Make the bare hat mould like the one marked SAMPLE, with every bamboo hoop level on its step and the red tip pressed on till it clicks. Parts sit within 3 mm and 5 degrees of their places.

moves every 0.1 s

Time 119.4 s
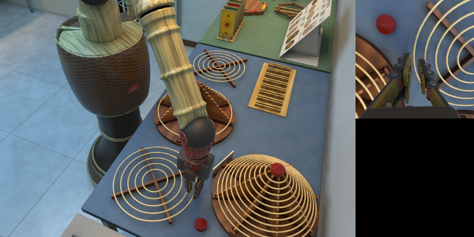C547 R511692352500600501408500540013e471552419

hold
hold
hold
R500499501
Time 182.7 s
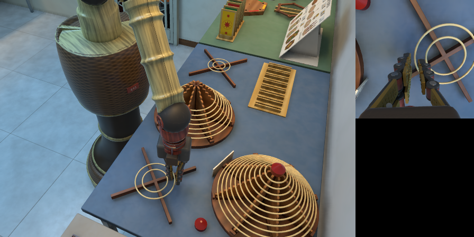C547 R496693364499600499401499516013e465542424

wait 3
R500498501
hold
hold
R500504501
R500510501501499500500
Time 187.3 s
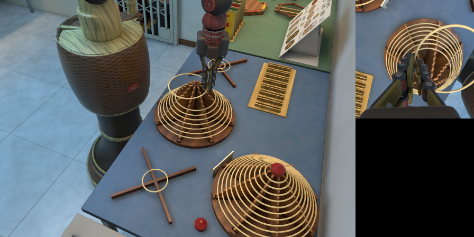C547 R525648427499600498400499504004e463506472

R518500544501497499500
R514507534
R509517523
R506530516
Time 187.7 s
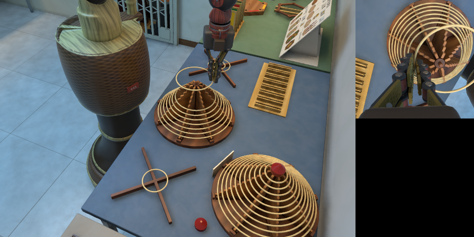C547 R531653440500600499400500502004e467506477

R505538513
R504536511
R503526509
R500512505
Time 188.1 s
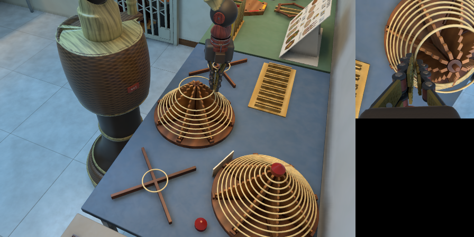C547 R533666444500600499400500502004e475513475

R498503502
hold
hold
hold
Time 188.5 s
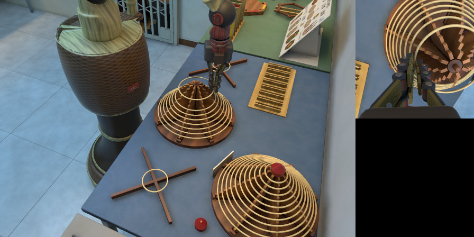C547 R533667444500600499400500502004e476514474

hold
hold
hold
R498498499
hold
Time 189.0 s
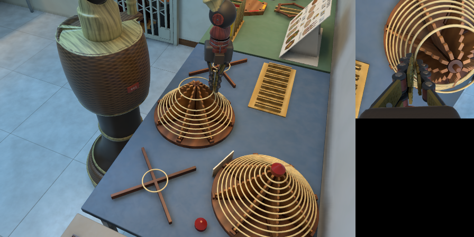C547 R533667444500600499400500502004e476514474

hold
hold
R498503501500499500500
R498508500500498501500
R498510500
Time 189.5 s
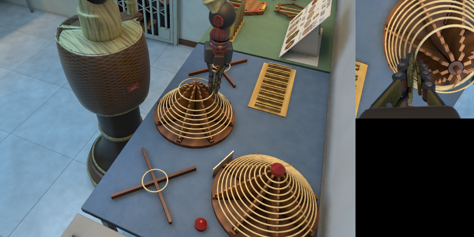C547 R533668444500600499400500500004e477515474

R498509500500499500500
R497508500
R497507500
R498504500
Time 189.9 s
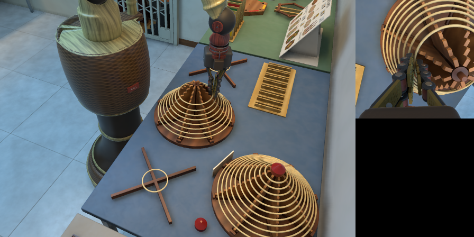C547 R532673444499600499400499499004e479517473

hold
hold
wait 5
R498498500500500500510
R498498500500500500507
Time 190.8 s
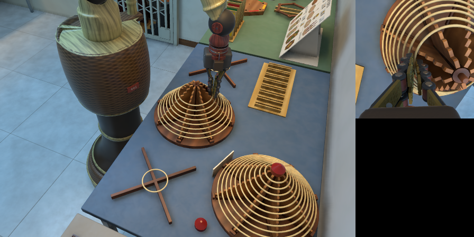C547 R532673444499600499400499500004e479517472

hold
hold
hold
hold
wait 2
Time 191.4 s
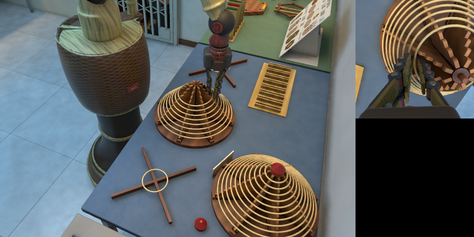C547 R532673444499600499400499500013e479517472

R499487501500500500540
R499475501500500500540
R499461501500500499540
R498457504501500500540
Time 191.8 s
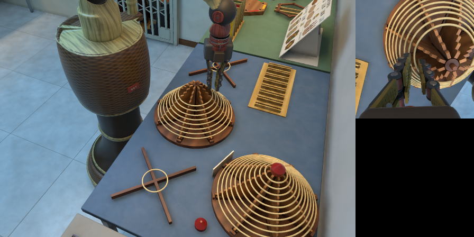C547 R532662444500600499400500500016e475513475

R502463511500501500540
R504477522500502501540
R507490536501504500540
R510496547501505500540
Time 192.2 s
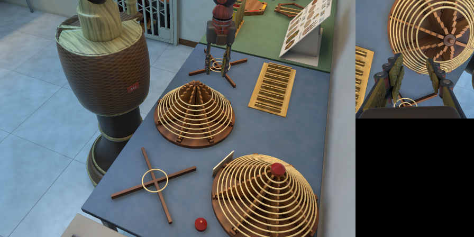C547 R535654455500600499400500504049e470507482

R510499554500505500540
R511498556500505500540
R510498557501506499540
R511499556502506499540
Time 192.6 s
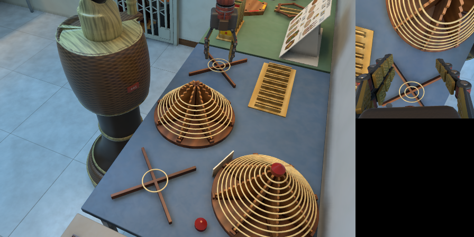C547 R540654478500600498401500512084e471506492

R511501556501506500540
R511505555501505500540
R510514553501505499500
R509523549502505499500
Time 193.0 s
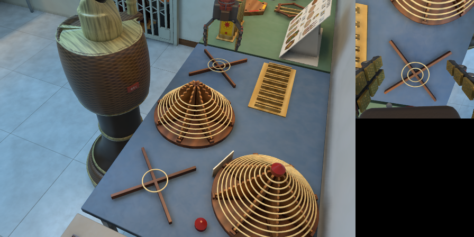C547 R545659501500600498402500519119e475508501

R508534543502504500500
R507541536501504500500
R506546532501503499500
R505547529501503498500
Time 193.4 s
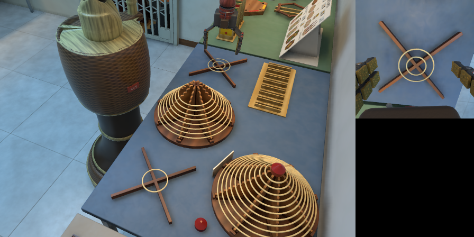C547 R548676516499600499403500524129e488518509

R504547528501503499500
R504545526501503499500
R503536521
R502525515501501498500
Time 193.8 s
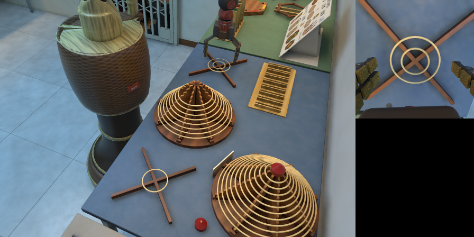C547 R550693526499600499404500527129e499531516

R501512508
hold
hold
hold
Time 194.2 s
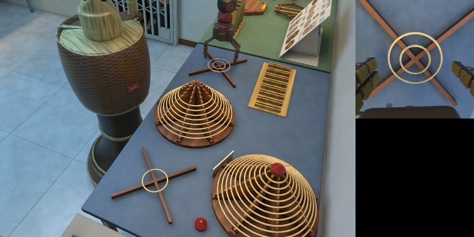C547 R551695527501600500404501528129e500534518

R499506500500500500500
R499514500
R498517500
R498513500
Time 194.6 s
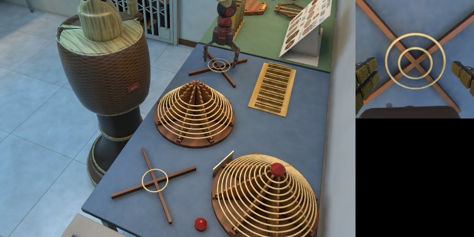C547 R551701527500600500404500528129e503538518

R498507499
hold
hold
R499498500500500500475
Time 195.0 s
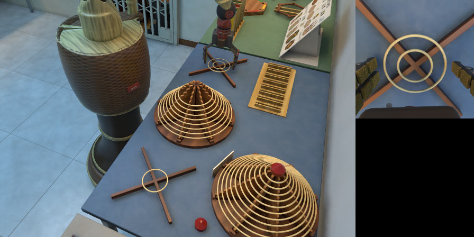C547 R550703527500600500404501528129e503539518

R499498501
hold
R499498500
hold
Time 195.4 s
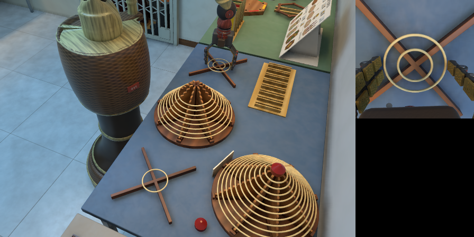C547 R550703527500600500404500528114e504539518

hold
hold
hold
hold
hold
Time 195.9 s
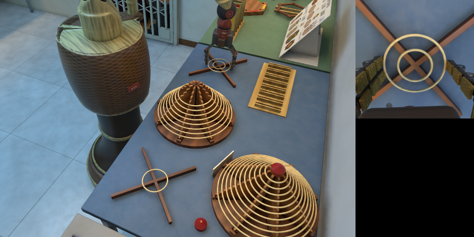C547 R550703527500600500404500528112e504539518

R498488499
R498477497
R496465493
R492460487500499500500
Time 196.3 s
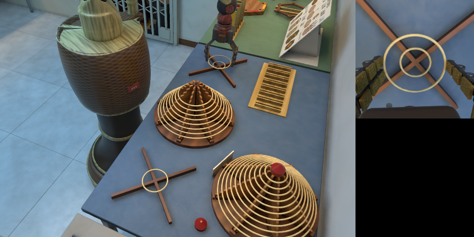C547 R550695525501600500404501528112e499533517

R491454481500498500500
R488451476500497501500
R488450473499497501500
R488449473499497501500
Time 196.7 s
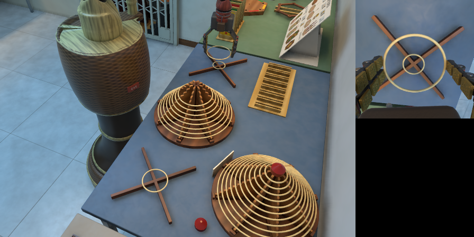C547 R546676516502600500403501524112e487519510

R487450473499497501500
R487451472500497501500
R485455467500497501500
R483460462499497501500
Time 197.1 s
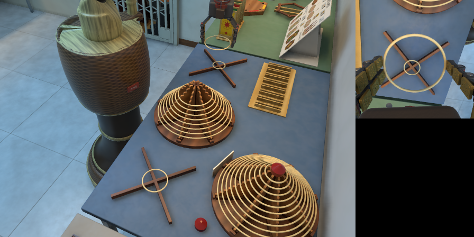C547 R541656504502600500402501520112e472507503

R481469456499496501500
R479479451499495501500
R477489448499495502500
R477495447499495501500
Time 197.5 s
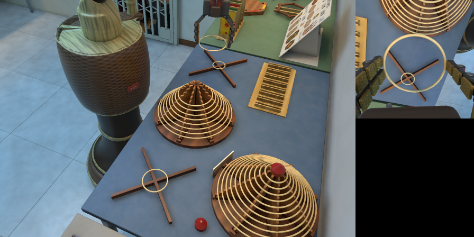C547 R533647485501600501401501514112e461501496

R477498447499495501500
R477498447498495501500
R477499448498495501500
R478501451498495500500
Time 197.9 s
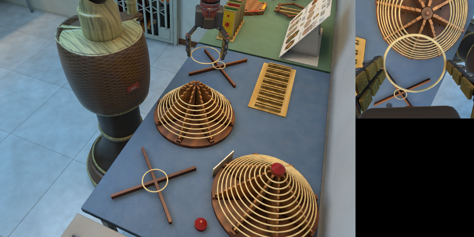C547 R524647463500600500400500507112e457500489

R481509459499496500500
R485519469499497501500
R489531476
R492537481
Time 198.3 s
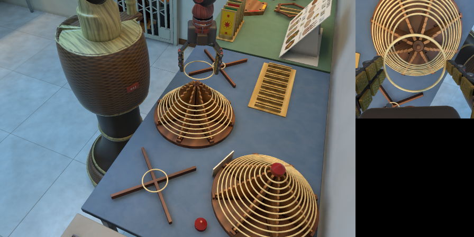C547 R518654449500600500400500502112e460504481

R493534485
R494526490
R495513494
R497504498
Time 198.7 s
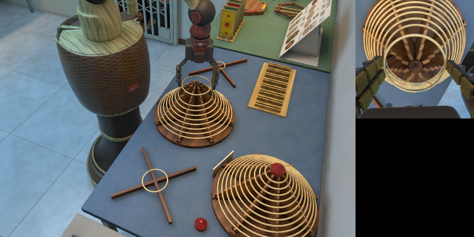C547 R516666444499600500400499502112e466509475

hold
hold
hold
hold
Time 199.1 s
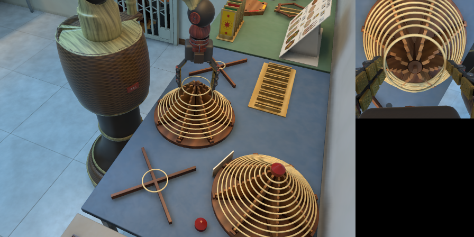C547 R516666444500600500400500502112e466509475

hold
R499499500
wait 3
R498504500
R497510499499499499500
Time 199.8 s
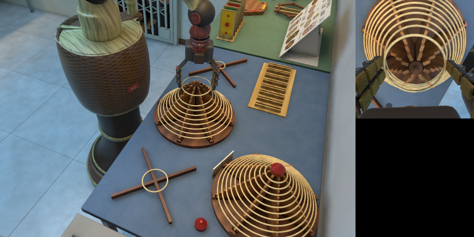C547 R516667444500600500400500502112e467510475

R497513499
R498511500
R498506500
Re509501493
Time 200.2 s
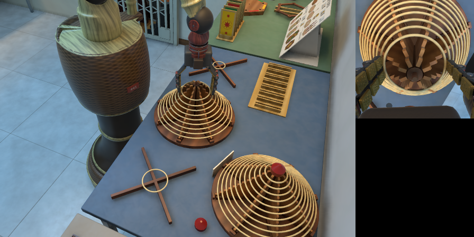C547 R516672444500600499400500501112e469512473

hold
R499499500
R499499500500500500517
hold
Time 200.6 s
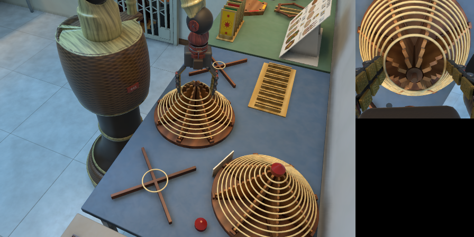C547 R516672444500600499400500501112e470512473

hold
hold
hold
hold
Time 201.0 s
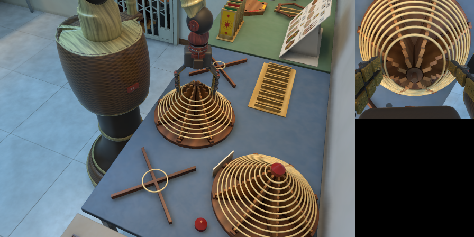C547 R516672444500600499400500501124e470512473

hold
hold
hold
hold
R498487500500500500476
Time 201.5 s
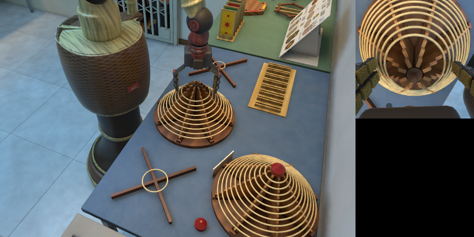C547 R516672444500600499400500501129e470512473

R498476499
R495468493500501500500
R491469485501503500500
R486479471501504500500
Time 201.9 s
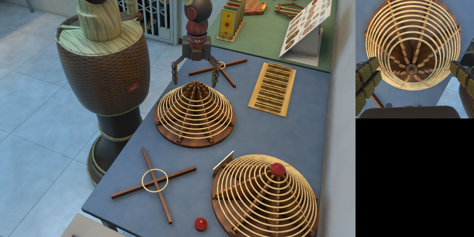C547 R514660440501600499400501504120e463506475

R482491460500506500500
R478499453500507501500
R476499450500507501500
R474499448500507501500
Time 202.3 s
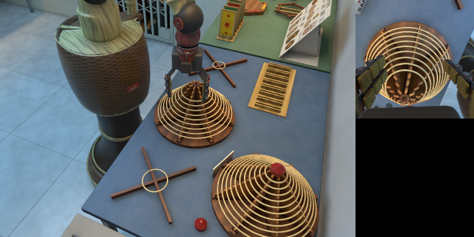C547 R505659420500600500401500513105e459507467

R473499448499508501500
R474499448499508501500
R475500448499508501500
R475504448499508500500
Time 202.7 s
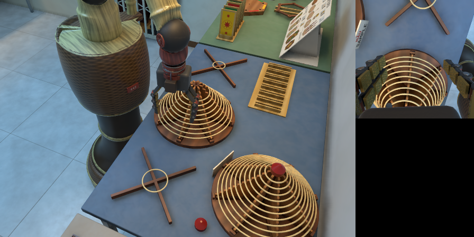C547 R495659399500600501403500524105e456510456

R475511449499507500500
R477521453499507501500
R479530458498506501500
R482539464498505501500
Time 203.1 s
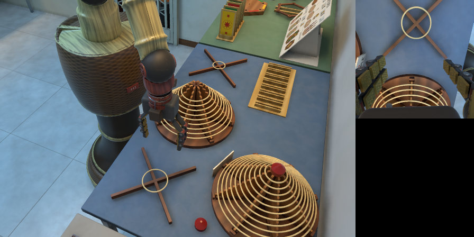C547 R486669380500600501406499533105e455518442

R485544469499504501500
R487547473499504500500
R488545476498504500500
R490536482498503500500
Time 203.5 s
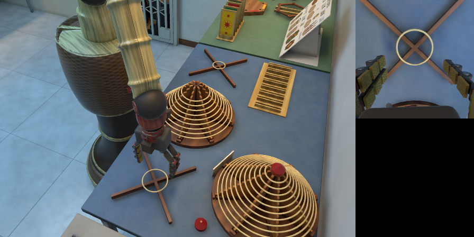C547 R481688368499600501408499539105e456533428

R493525488499502500500
R496513494
hold
hold
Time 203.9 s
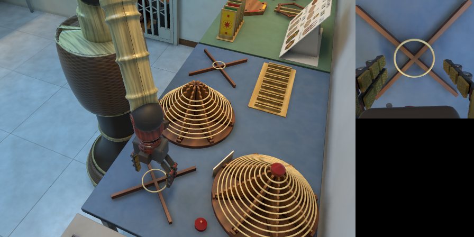C547 R479693366499600501408499540105e456539423

hold
R501499501499500500500
hold
R500504502
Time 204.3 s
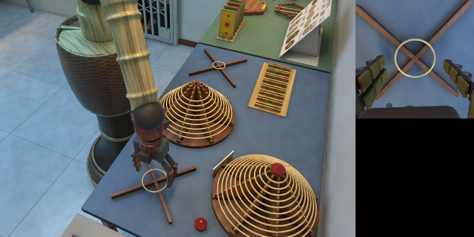C547 R480694366499600500408499540105e456539423

R500509502
R500512502499500500500
R501510500
R500509501
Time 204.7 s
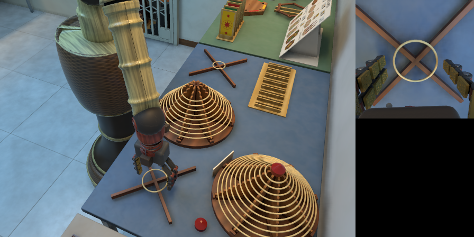C547 R480699366499600499408500540105e457542422

R499508502
R499505502
hold
hold
R500498501500501500475
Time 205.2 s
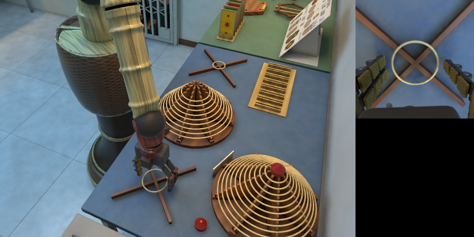C547 R480701366499600499408500540105e457544421

R500498501
hold
hold
hold
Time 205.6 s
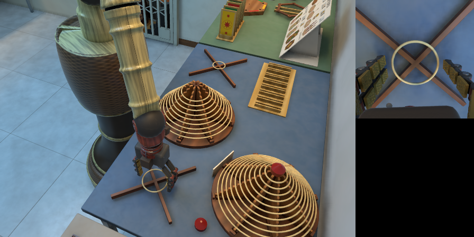C547 R480701366499600499409500541102e458544421

hold
hold
hold
hold
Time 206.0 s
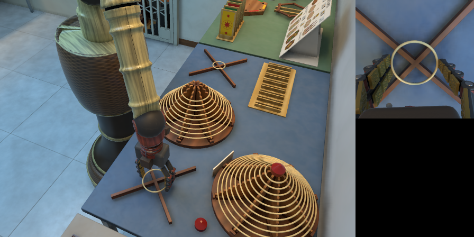C547 R480701366499600499409500541088e458544421

hold
R500498501500500500490
hold
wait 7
R500498502
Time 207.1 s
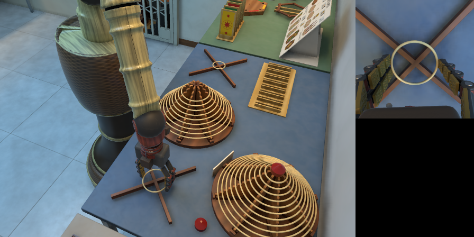C547 R480701366499600499409499541088e458544421

hold
R500498502
hold
hold
R500489502
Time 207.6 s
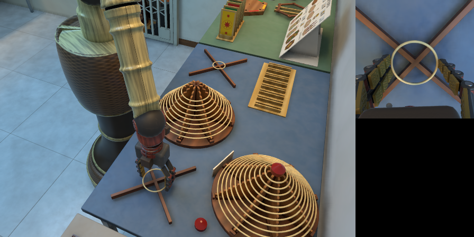C547 R480701366499600499409499541088e458544421

R501478504500499500500
R503466508
R505461513500498500500
R508456519500497500500
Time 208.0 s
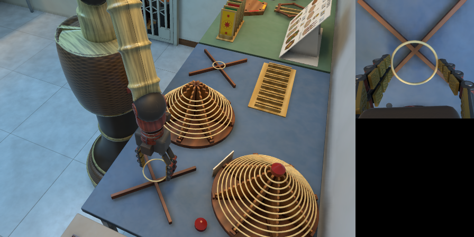C547 R482687370499600498408500539088e456534427

R511453524501496500500
R512452527501496500500
R513452527501496500500
R513452527501496500500
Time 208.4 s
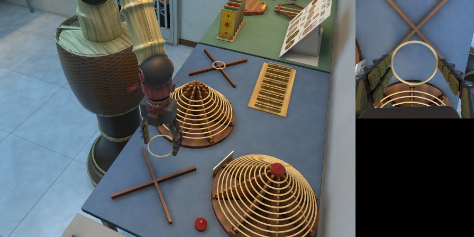C547 R487668380500600498406500533088e455520440

R513452528501496500500
R514457533501496500500
R516463538502495500500
R519472543502494500500
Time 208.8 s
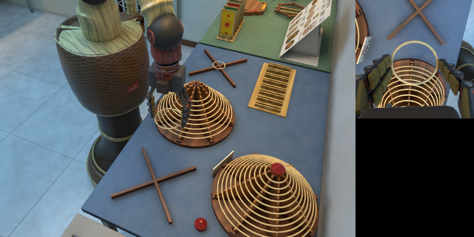C547 R493651394500600498404500527088e452508456

R521480547501493500500
R522490550501492500500
R523495551501492500500
R523499551502493500500
